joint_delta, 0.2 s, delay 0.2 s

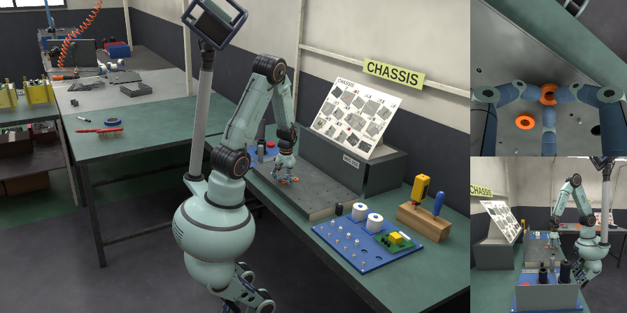R joints -19 16 135 -10 21 -69, 300 110 44, 1 -1 -100, -11 99 -1, 20, tips 0 -18 135, 14 8 133, -16 10 136. Torso joints 251. Base. Camera -599 -1188 961, 40 80 -45, 90 -44 0

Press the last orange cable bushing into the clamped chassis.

R499500499500502501480t500508493i491495493m512492491 B500500500
